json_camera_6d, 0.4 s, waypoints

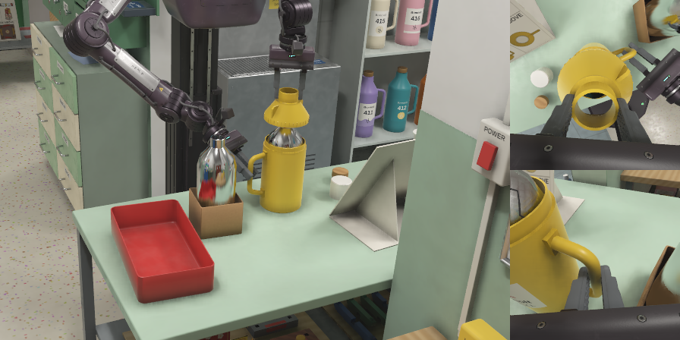R -12 8 1868, 67 73 -18, -56 34 -76, 13. L 85 -194 1825, -6 90 43, -100 -6 -1, 50. Base. Camera 924, 5 -90 -43
{"right": {"position": [-0.012, 0.008, 1.868], "rotation": [0.489, -0.602, -0.632, -0.563, 0.335, -0.755], "gripper": 0.013}, "left": {"position": [0.085, -0.194, 1.825], "rotation": [-0.015, 0.431, -0.902, -0.998, -0.059, -0.012], "gripper": 0.050}, "base": [0.000, 0.000, 0.000]}

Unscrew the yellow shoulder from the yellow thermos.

{"right": {"position": [-0.012, 0.008, 1.869], "rotation": [0.492, -0.604, -0.628, -0.561, 0.332, -0.759], "gripper": 0.000}, "left": {"position": [0.125, -0.232, 1.872], "rotation": [-0.014, 0.431, -0.902, -0.998, -0.057, -0.011], "gripper": 0.036}, "base": [0.000, 0.000, 0.000]}
